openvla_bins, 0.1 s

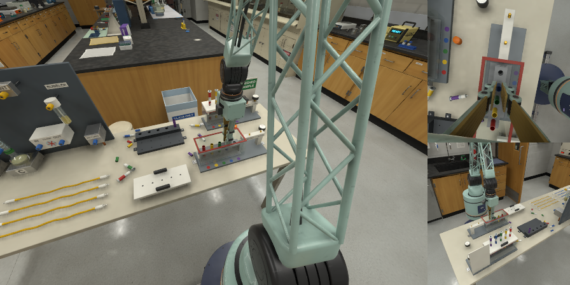R 70 -18 820, 0 71 71, 34 67 -66, 14. Base. Camera 682, 0 -70 -71

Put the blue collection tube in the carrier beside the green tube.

128 129 129 128 128 128 7 128 128 128
